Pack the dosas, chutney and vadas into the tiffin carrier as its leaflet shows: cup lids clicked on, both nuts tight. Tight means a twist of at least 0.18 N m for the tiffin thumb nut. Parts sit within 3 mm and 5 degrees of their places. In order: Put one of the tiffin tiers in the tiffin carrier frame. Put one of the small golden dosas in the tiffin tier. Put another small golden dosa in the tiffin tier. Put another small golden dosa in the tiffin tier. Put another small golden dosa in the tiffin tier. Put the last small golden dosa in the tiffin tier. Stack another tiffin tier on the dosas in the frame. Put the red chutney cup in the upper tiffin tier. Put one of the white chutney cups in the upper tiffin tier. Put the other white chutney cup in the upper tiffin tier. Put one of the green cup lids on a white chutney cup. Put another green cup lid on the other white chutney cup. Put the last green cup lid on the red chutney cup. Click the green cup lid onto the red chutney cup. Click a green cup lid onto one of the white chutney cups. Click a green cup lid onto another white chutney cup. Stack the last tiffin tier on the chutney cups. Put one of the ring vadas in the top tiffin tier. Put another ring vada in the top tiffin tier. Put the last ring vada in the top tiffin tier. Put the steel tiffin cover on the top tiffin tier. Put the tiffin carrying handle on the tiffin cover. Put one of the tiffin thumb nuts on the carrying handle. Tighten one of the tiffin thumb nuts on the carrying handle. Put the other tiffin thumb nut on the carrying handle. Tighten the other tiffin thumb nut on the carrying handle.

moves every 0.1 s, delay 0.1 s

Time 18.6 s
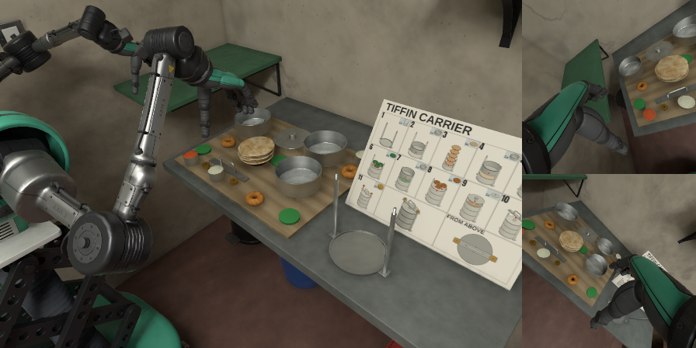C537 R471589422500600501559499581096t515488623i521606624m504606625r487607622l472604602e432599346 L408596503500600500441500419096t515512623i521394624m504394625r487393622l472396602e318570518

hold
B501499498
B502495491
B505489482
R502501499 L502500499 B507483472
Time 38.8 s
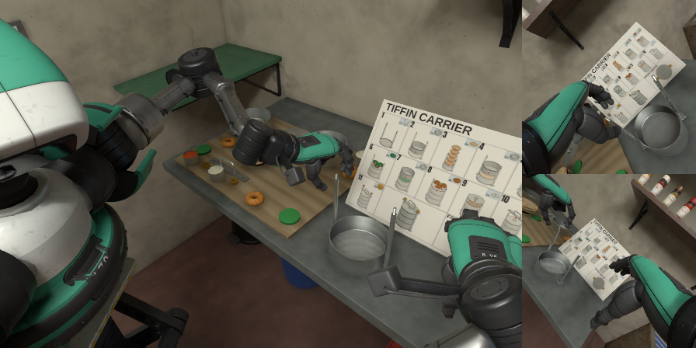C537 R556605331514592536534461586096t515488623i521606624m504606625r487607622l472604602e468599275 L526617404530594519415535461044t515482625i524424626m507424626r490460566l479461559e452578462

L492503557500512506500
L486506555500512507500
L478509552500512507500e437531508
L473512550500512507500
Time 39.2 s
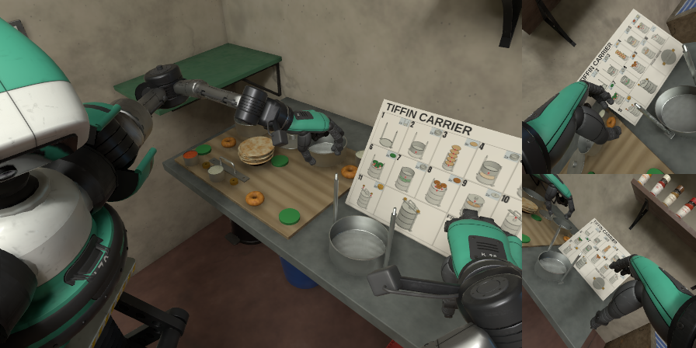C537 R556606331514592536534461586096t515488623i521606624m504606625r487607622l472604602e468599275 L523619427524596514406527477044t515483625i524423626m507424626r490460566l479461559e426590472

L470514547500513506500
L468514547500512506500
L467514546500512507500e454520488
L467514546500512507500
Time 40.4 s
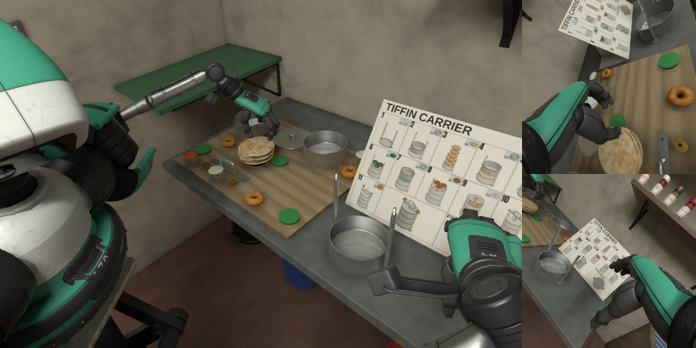C537 R556605331514592536534461586096t515488623i521606624m504606625r487607622l472604602e468599275 L483637484502600507404500527045t515483625i524423626m507424626r490460566l479461559e383607463

L469515545501512507500e508496505
L468514545501512507500e509493506
L468514543500511507500e513492508
L472512539500511507500e515493507
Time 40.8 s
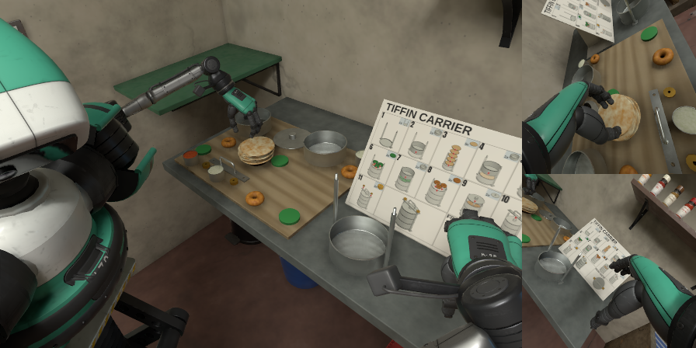C537 R556606331514592536534461586096t515488623i521606624m504606625r487607622l472604602e468600275 L469643502493600507410491543045t515483625i524423626m507424626r490460566l479461559e385606465

L479509530501508505500e514494507
L486506520501505503500e508494504
L493503509501503502500e505496503
hold
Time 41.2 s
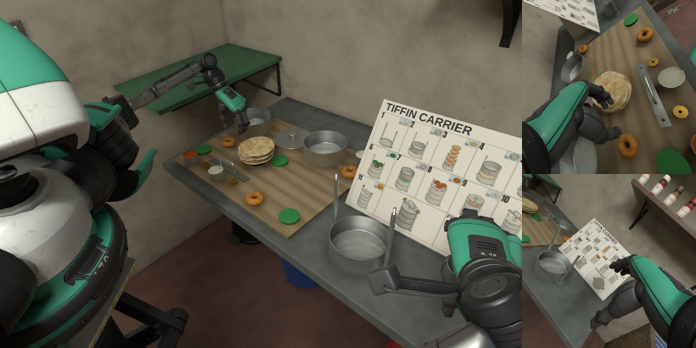C537 R556605331514592536534461586096t515488623i521606624m504606625r487607622l472604602e468600275 L460647515488599508416486553045t515483625i524423626m507424626r490460566l479461559e390604467

hold
hold
L500507502
L501514503
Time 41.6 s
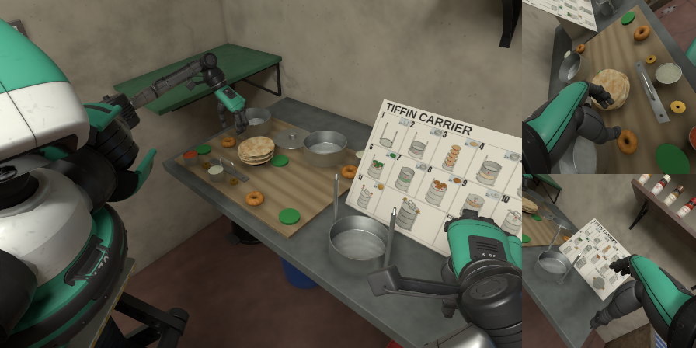C537 R556606331514592536534461586096t515488623i521606624m504606625r487607622l472604602e468600275 L459647515487599509417485554045t515483625i524423626m507424626r490460566l479461559e391603468

L502517503
L503515500
L507510495
L512504491
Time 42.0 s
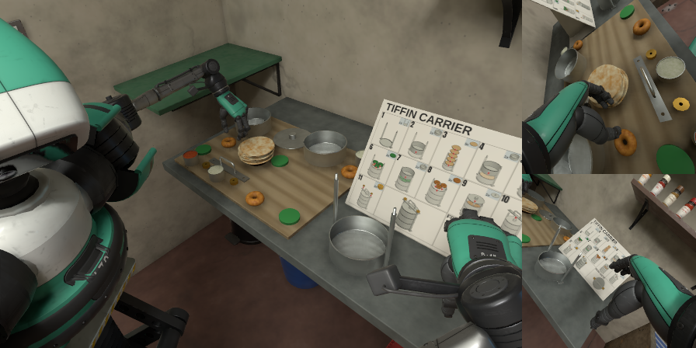C537 R556605331514592536534461586096t515488623i521606624m504606625r487607622l472604602e468600275 L460653516487599508417484554045t515483625i524423626m507424626r490460566l479461559e392604468

L515500489
L516498490
L514494491
L512490492501500501500t500495500i500504500m500503500
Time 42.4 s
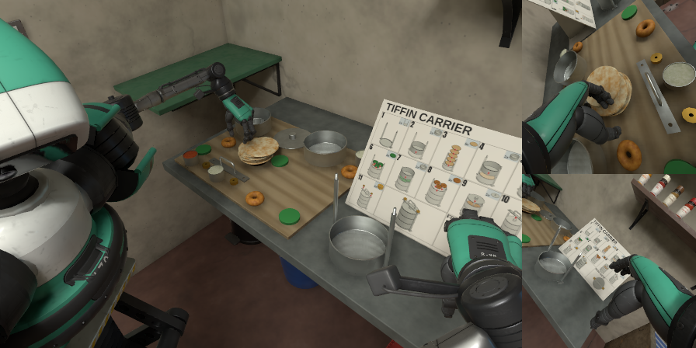C537 R556605331514592536534461586096t515488623i521606624m504606625r487607622l472604602e468600275 L466654513487599509417484554044t515483625i524424626m507424626r490460566l479461559e393604468

L516489488504499507500t500493500i500506500m500506500
L524490483508500512500i500506500
L531493480511500515500t500491498i500505499m500504499r500500499l500500499
L532496479511500516500t500499500i500501500m500501500r500500501l500500501
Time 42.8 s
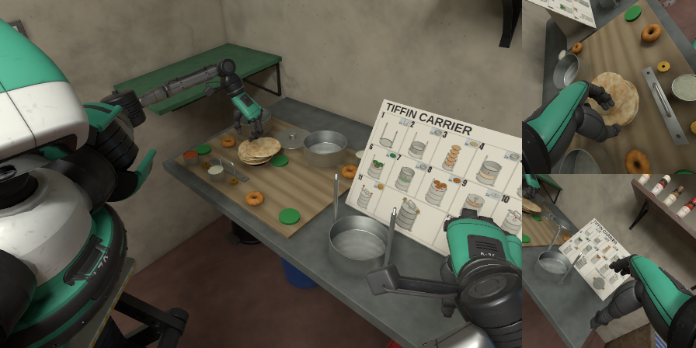C537 R556605331514592536534461586096t515488623i521606624m504606625r487607622l472604602e468600275 L472650508478597514419474553033t515477625i524429626m507429626r490460566l479461559e397600470

L532499478511500517500l500500501
L533500477511500517500
L535502477511500516500
L534503477511500515500r500500499
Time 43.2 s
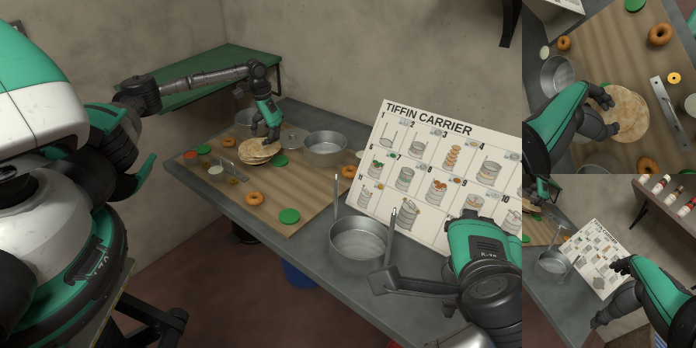C537 R556605331514592536534461586096t515488623i521606624m504606625r487607622l472604602e468600275 L485649500456585528428448546031t515475625i524430626m507430626r490460567l479461560e412593473

L528503481509500513500
L520502486506500509500
L510501493503500504500
hold
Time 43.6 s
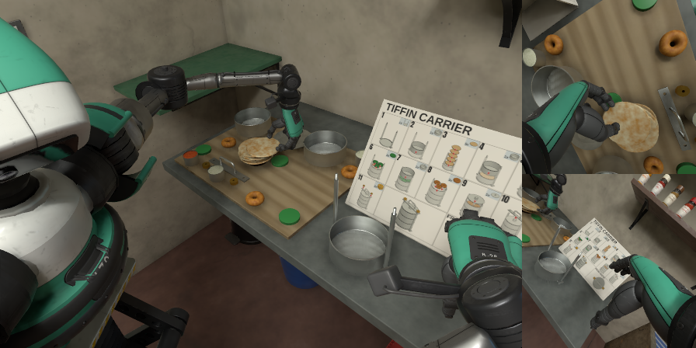C537 R556606331514592536534461586096t515488623i521606624m504606625r487607622l472604602e468600275 L496650493441572538440430539031t515476625i524430626m507430626r490460566l479461560e431589471

hold
hold
L500508502
L499516504
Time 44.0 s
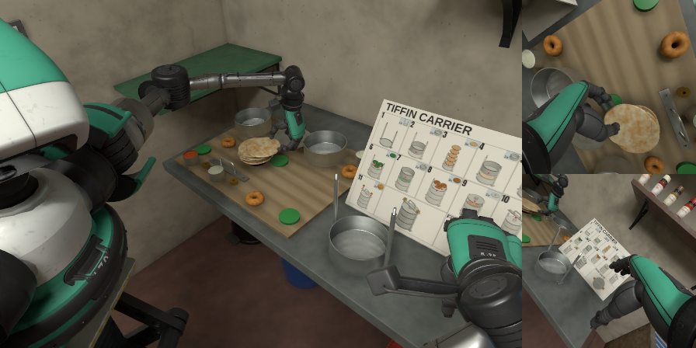C537 R556605331514592536534461586096t515488623i521606624m504606625r487607622l472604602e468600275 L497650492441571538440429538031t515476625i524430626m507430626r490460566l479461560e432589471

L498520504
L498518503
L494512504
L490504506
